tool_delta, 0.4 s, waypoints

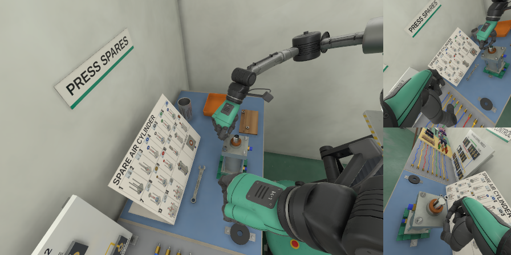R 80 548 441, 1 100 -1, -67 0 -74, 2, tips 17 34 106, 19 59 108, 6 43 70, -10 40 62, -21 40 56. L 69 367 116, -1 100 0, 77 1 -64, 32, tips 16 -15 108, 16 -79 108, 6 -43 74, -10 -40 66, -21 -39 59. Base. Camera 729, -7 74 67, 100 10 0

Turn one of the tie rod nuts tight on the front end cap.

R500499500500500535498t501504498i500496498m500500497r500500497l500500498 Lt500500500i500500500m500500500r500500500l500500500 B500500500
